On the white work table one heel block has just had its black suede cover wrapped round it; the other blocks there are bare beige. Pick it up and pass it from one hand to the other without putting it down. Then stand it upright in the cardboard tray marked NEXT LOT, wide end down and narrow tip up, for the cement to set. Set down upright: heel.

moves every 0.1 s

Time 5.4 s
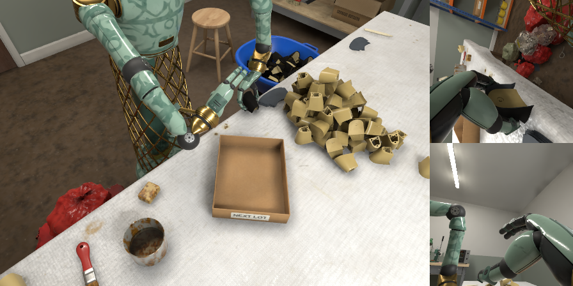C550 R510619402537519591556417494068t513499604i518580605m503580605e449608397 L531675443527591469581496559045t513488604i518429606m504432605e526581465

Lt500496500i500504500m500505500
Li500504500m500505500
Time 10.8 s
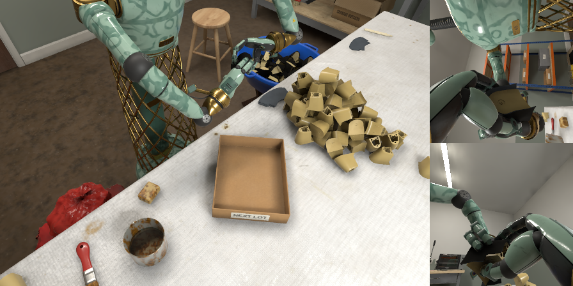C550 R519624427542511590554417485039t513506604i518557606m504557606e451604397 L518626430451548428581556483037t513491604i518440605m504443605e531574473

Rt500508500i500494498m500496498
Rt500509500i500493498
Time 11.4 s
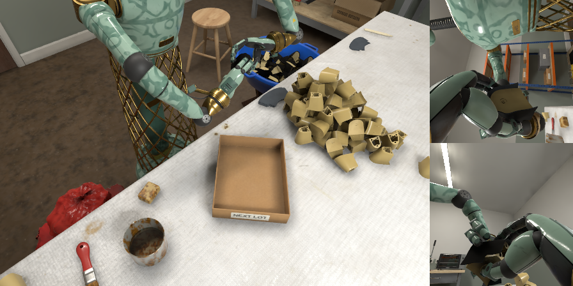C550 R519625427542512590554417485038t512506604i518557606m503556605e451605397 L519625430451548428581556483046t513492605i518433606m503433606e531574473

hold
hold
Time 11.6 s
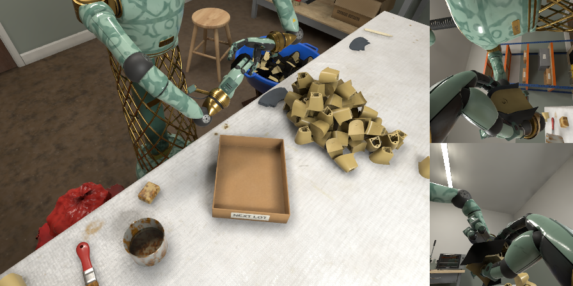C550 R519625427542512590554417485038t512506604i518556606m503556605e450605397 L519625430451548428581556483067t512500605i518421606m503421605e531574473

hold
hold
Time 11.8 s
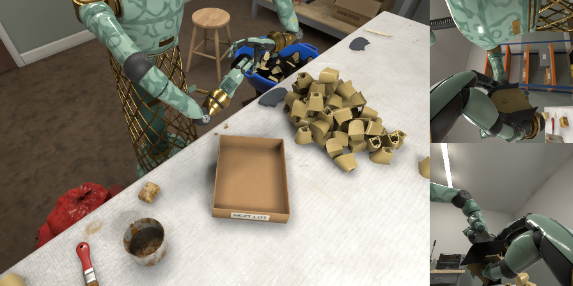C550 R519624427542512590554417485038t512506604i518556606m503556605e451605397 L518625430451548428581556483069t512501605i518420606m503420605e531574473

hold
hold
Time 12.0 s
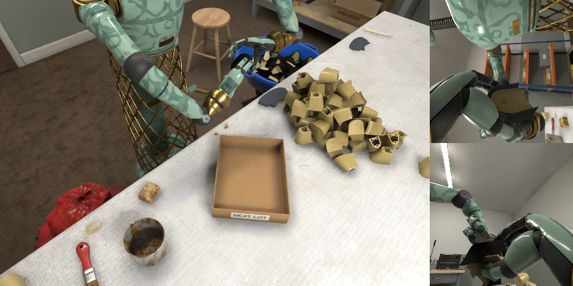C550 R519624427542512590554417485038t512506604i518556606m503556605e451605397 L518625430451548428581556483069t512502604i518420606m503420605e531574473

hold
hold
R496499496499501500500 L500497504
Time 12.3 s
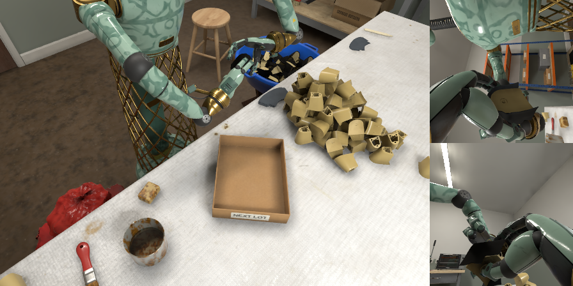C550 R519624427542512590554417485038t512506604i518556606m503556605e451605397 L518625430451548428581556483069t512502604i518420606m503420605e531574473

R493498489498501501500 L504493510e506500510
R491498482494502503500 L507491513e508498517
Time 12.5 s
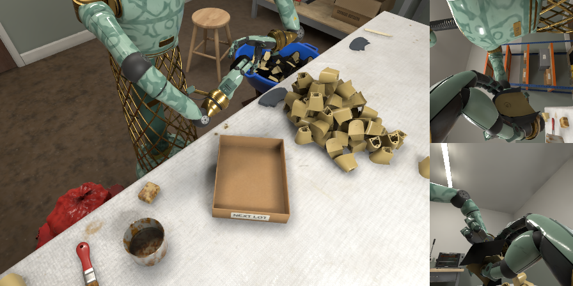C550 R518624424543513589555417486038t512506604i518556606m503556605e449604395 L520624432451548428581556483069t512502604i518420606m503420605e532573476

R491499477488505505500 L507491514e508499517
R492500474484507506500 L507491514e505499512
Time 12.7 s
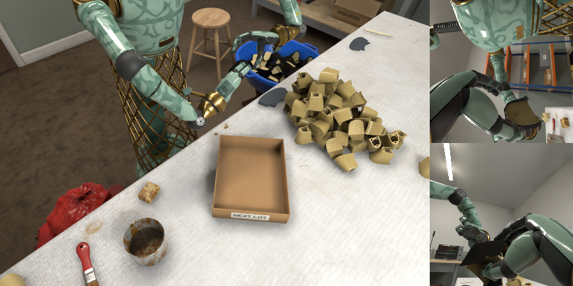C550 R517625419545523586557419491038t512506604i518556606m503556605e447599392 L522622435451548428581556483069t512502604i518420606m503420605e533572480

R493501473484506506500 L507490514e504500508
R495503473484506506500 L506492513e503500509
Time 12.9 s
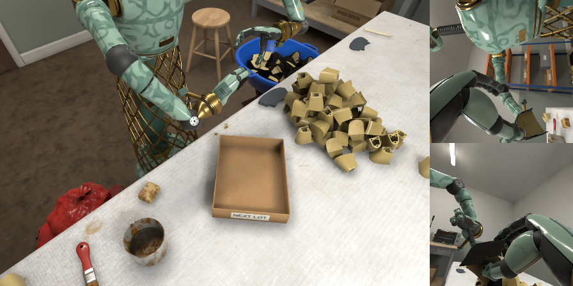C550 R516625413548535580561421499038t512506604i518556606m503556605e444594389 L524620438451548428581556483069t512502604i518420606m503420605e534570482

R496505474484507507500 L504493510e503500510
R498507474484507507500 L502495507
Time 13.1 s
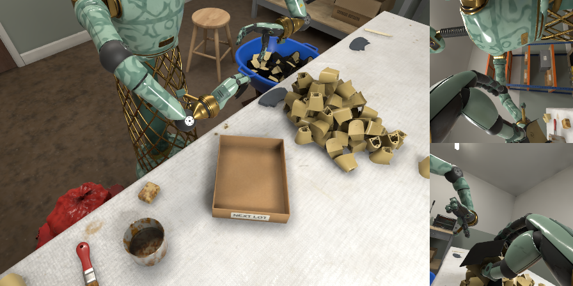C550 R516627406550548573565424505038t512506604i518556606m503556605e442590387 L525619441451548428581556483069t512502604i518420606m503420605e535570485

R499508475484507507500 L500498503
R499508476484507507500e503489501 Le501505498
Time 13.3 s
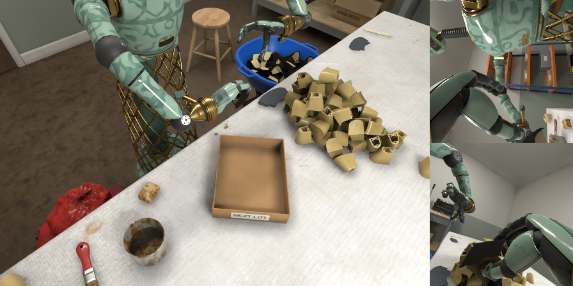C550 R516629402550556566569428509038t512506604i518556606m503556605e441588387 L526618441451548428581556483069t512502604i518420606m503420605e535570486

R500509476483506506500
R501511476483506506500
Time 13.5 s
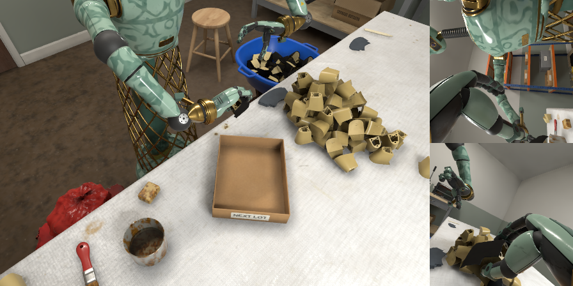C550 R516632394550569553574434516038t512506604i518556606m503556605e442585387 L526618441451548428581556483069t512502604i518420606m503420605e535570486

R501512478484507507500
R501513479484507507500
